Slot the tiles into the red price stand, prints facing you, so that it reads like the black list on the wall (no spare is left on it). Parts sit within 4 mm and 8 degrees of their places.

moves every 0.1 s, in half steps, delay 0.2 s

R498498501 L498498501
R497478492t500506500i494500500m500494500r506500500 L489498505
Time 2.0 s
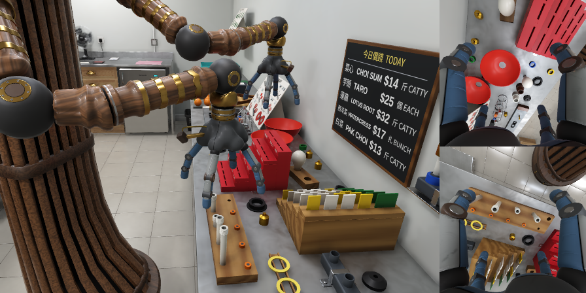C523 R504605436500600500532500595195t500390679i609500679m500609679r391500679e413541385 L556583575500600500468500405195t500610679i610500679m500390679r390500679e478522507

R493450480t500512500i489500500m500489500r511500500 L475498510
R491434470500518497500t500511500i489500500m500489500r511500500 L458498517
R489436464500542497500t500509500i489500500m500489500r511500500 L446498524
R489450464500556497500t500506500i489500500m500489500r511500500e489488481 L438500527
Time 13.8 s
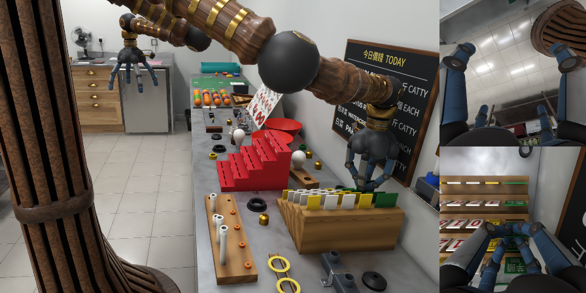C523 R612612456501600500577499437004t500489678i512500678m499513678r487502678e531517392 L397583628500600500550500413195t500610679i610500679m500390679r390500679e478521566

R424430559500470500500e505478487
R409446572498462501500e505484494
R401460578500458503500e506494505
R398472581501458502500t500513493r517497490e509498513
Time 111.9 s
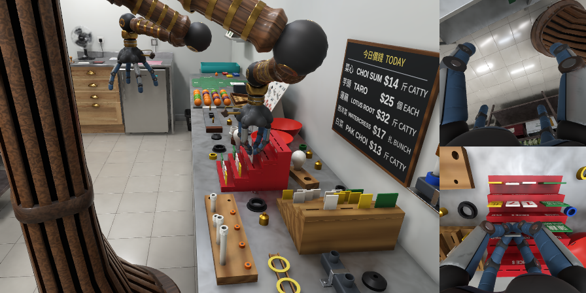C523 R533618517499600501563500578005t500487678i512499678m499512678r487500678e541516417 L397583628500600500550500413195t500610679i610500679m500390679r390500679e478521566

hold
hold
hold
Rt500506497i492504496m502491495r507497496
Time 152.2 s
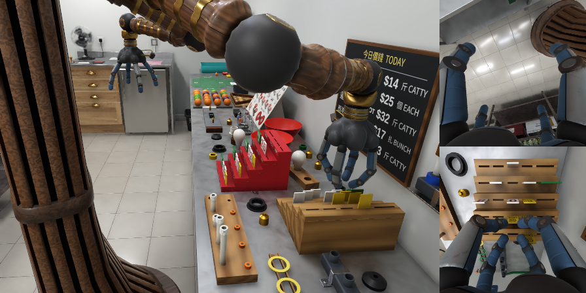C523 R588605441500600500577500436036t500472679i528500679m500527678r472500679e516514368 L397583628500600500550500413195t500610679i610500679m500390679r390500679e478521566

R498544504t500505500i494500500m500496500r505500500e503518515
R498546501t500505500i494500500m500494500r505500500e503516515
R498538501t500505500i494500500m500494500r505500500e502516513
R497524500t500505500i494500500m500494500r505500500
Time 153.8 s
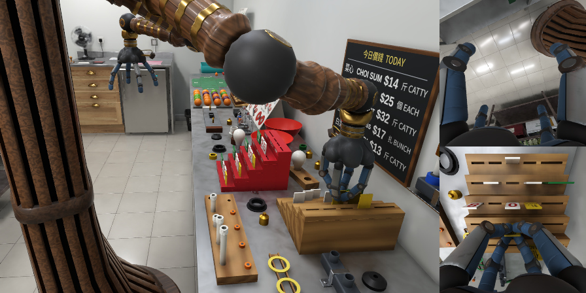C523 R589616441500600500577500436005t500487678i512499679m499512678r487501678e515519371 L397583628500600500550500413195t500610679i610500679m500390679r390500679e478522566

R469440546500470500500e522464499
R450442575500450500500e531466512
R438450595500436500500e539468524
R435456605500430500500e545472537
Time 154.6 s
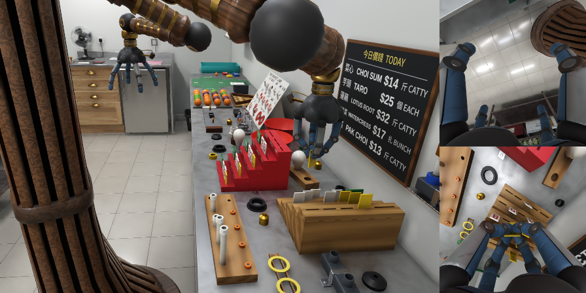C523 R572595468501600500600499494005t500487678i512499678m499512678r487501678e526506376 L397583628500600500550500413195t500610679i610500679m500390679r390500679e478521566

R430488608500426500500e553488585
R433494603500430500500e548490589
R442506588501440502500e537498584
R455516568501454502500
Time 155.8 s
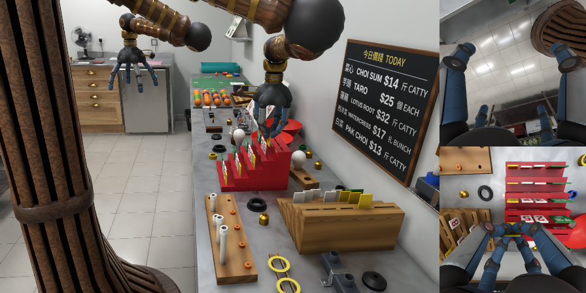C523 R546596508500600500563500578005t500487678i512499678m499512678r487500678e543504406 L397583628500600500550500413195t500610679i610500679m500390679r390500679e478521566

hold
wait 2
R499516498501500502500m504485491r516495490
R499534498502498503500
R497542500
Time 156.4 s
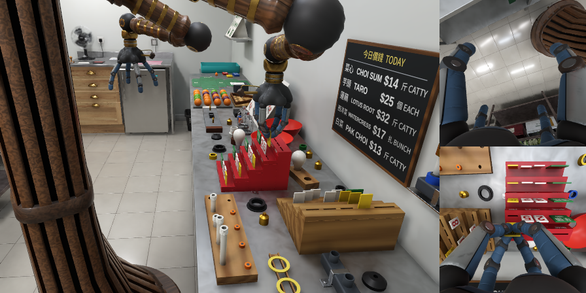C523 R547597508500600500563500578005t500487678i512499678m499512678r487500678e543504406 L397583628500600500550500413195t500610679i610500679m500390679r390500679e478521566

R497538500500500500500e497516510
R497530500
R497520502
R496518501
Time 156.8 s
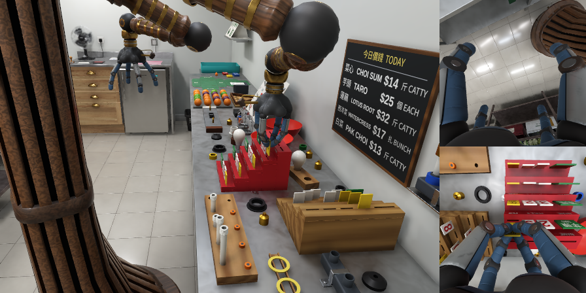C523 R547606507499600500563501578005t500487678i512499678m499512678r487500678e542508407 L397583628500600500550500413195t500610679i610500679m500390679r390500679e478521566

R497516500
R497516500
R497516500i484505490r516494490
R497510500
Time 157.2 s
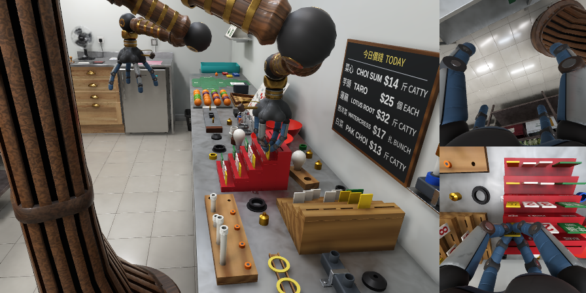C523 R547610508499600500563501578005t500487678i512499678m499512678r487500678e541511407 L397583628500600500550500413195t500610679i610500679m500390679r390500679e478521566

hold
hold
R497500500t500508495i488504493m503489493r512496492
Rt500503499i496501498m501496498r504498498
Rt500499500i501500500m500501500r499500500
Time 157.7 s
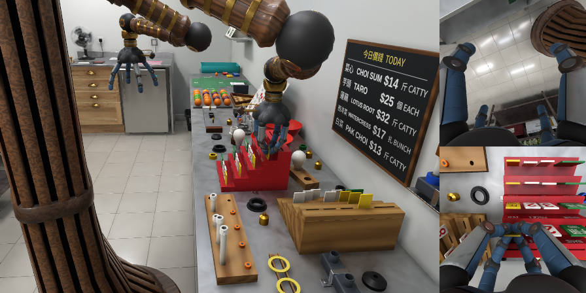C523 R547612508499600500563501578005t500487678i512499678m499512678r487500678e540512408 L397583628500600500550500413195t500610679i610500679m500390679r390500679e478521566

Rt500499500i501500500m500501500r499500500
R498498501t500498500i502500500m500502500r498499500
R498494501t500498500i502501500m501502500r498499500
R497484500t500494500i508501500m501507500r494499500
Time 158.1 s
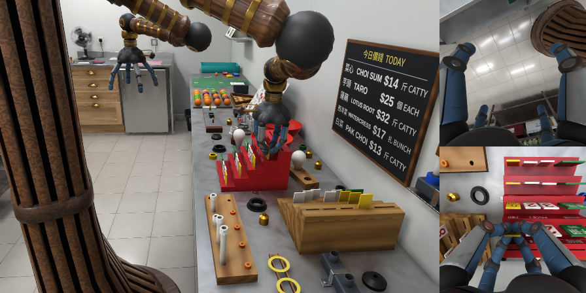C523 R547612508499600500563501578009t500485678i514498679m498514679r485501679e540512408 L397583628500600500550500413195t500610679i610500679m500390679r390500679e478521566

R499470498t500487500i513501500m501512500r487499500
R500458497500502500500i512501500m501512500r489500500e509478499
R509452491500508500500t500493500e509472491
R535458477500528500500
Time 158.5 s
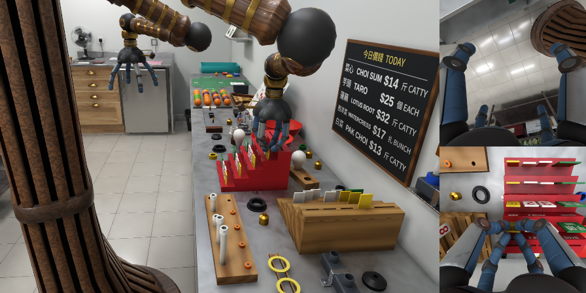C523 R547608508499600500563500578026t500476678i522499678m499522678r477500678e541511407 L397583628500600500550500413195t500610679i610500679m500390679r390500679e478521566

R564470459500548500500
R586486444500562500500
R600498437500570500500e484508470
R603508435499574498500e487510478
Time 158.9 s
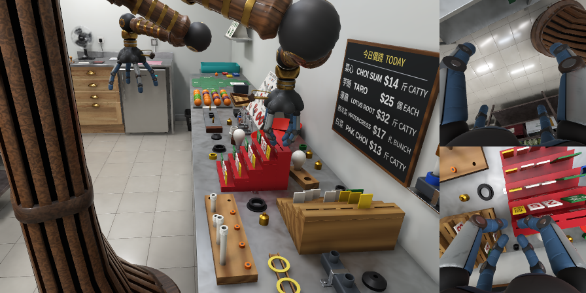C523 R557600501499600501581500559036t500472678i527500679m500528679r473500679e540507402 L397583628500600500550500413195t500610679i610500679m500390679r390500679e478521566

R602512436499574498500e488516486
R600518437499574498500e489520495
R601522438499574498500e493518505
R598528438499572498500e498520514
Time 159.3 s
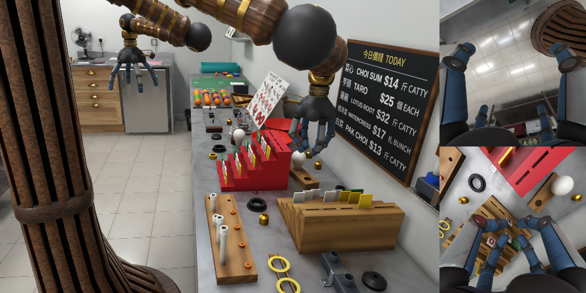C523 R581602487499600501600501506036t500472678i527500679m500528679r472500679e536510395 L397583628500600500550500413195t500610679i610500679m500390679r390500679e478522566

R593534441498568497500e499522523
R582538450499560496500e502520528
R566542461499548496500
R540538474498530497500
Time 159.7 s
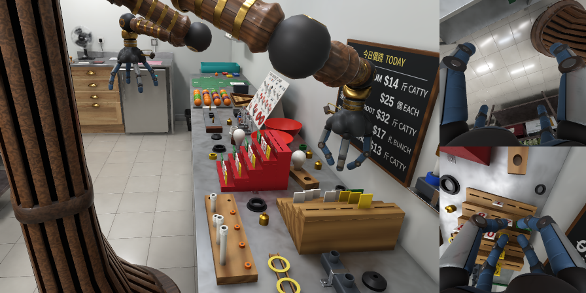C523 R605611472499600501586502449036t500472678i527500679m500528679r472500679e535515398 L397582628500600500550500413195t500610679i610500679m500390679r390500679e478521566

R519530489498516497500
R505518497
hold
hold
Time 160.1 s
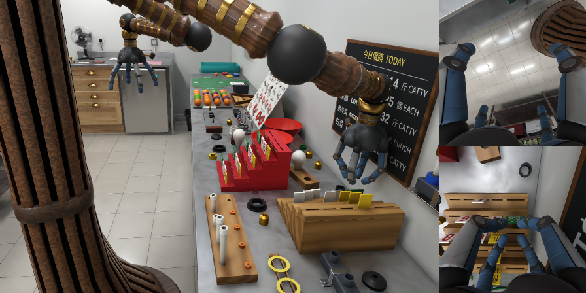C523 R611618468499600500577501436036t500472678i527500679m500528679r472500679e535518402 L397583628500600500550500413195t500610679i610500679m500390679r390500679e478521566

R497496502
hold
hold
R498496504
hold
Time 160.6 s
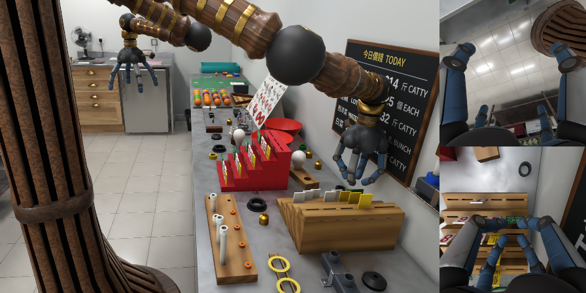C523 R611618468500600500577500436036t500472678i527500679m500528679r472500679e535518402 L397583628500600500550500413195t500610679i610500679m500390679r390500679e478521566

hold
hold
R496514501t500504500i495500500m500496500r504500500
R494532502502500499500
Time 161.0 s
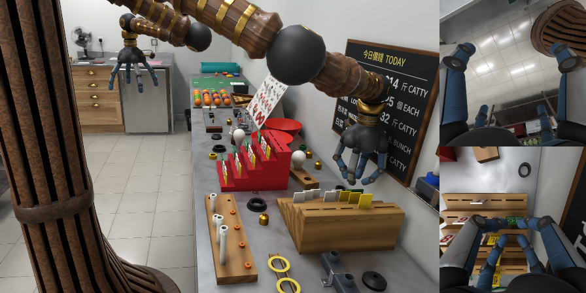C523 R611618469500600500577500436036t500472678i527500679m500528679r472500679e535518402 L397583628500600500550500413195t500610679i610500679m500390679r390500679e478521566

R494544502t500504500i495500500m500495500r505500500
R496544501t500504500i495500500m500495500r505500500e501516526
R497536500t500504500i495500500m500495500r505500500
R497524500t500504500i495500500m500495500r505500500
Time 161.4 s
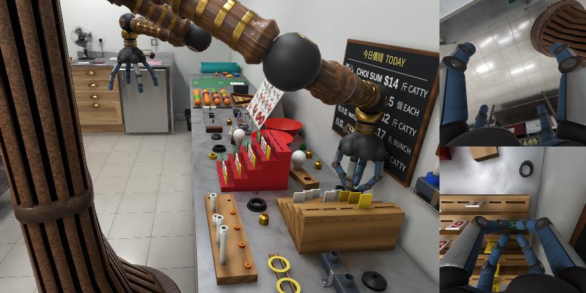C523 R611626469500600500577500436028t500476678i523500679m500524679r477500679e534521404 L397583628500600500550500413195t500610679i610500679m500390679r390500679e478521566

R496514501t500504501i494500500m500495500r505500500
Rt500504501i495500500m500495500r505500500
Rt500505500i494500500m500495500r505500500
Rt500506500i494500500m500494500r506500500
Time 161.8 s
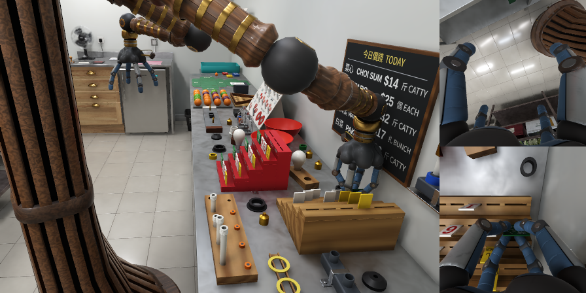C523 R611631469500600500577500436018t500481679i517500679m500518679r482500679e534523407 L397583628500600500550500413195t500610679i610500679m500390679r390500679e478521566

Rt500506500i499500500m500494500r506500500
Rt500501499i496500498m500497498r503500498
R498496501t500505496i490501494m501491494r509499494
R498490501t500509493i483501490m501485490r515499490
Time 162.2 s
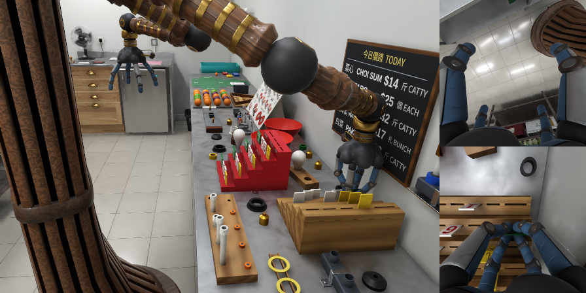C523 R611631469500600500577500436009t500486680i514500680m499515681r486501681e534523407 L397583628500600500550500413195t500610679i610500679m500390679r390500679e478521566

R496480501t500512493i480501488m501482489r518499489
R496470501i482501489m501483490
R496450501m502484490
R496428501e513468484
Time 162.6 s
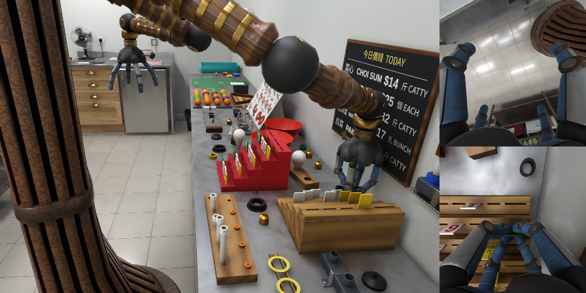C523 R611628469500600500577500436006t500487678i512499679m499513678r487501678e534523406 L397583628500600500550500413195t500610679i610500679m500390679r390500679e478521566

R491412509501496502500r517498490e516458481
R480406524501486502500e519458489
R463408551500470500500
R444418576498456501500
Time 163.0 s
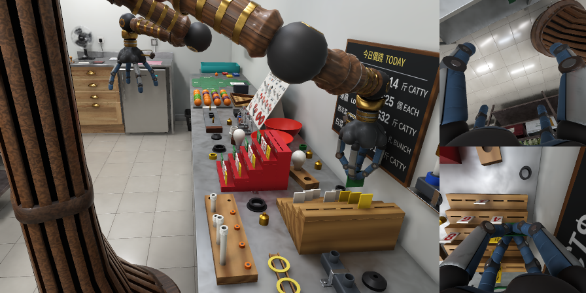C523 R610612470500600501579500439006t500487678i512499679m499513678r487501678e535517400 L397583628500600500550500413195t500610679i610500679m500390679r390500679e478522566

R429432594498446501500e526466526
R427442601498442501500e528468536
R425450602500440503500e526478548
R423456603501440502500i483503490m503484491r517497490e526480555
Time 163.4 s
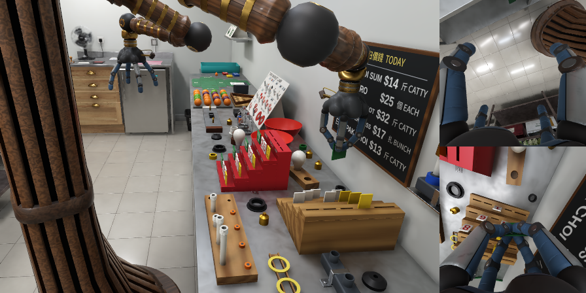C523 R596594490501600500597499474006t500487678i512499679m499512678r487501678e540507402 L397583628500600500550500413195t500610679i610500679m500390679r390500679e478522566

R422462604501438502500e528478564
R420466605500438500500e528478571
R420472605500438500500e526482582
R420476605500438500500e522484587
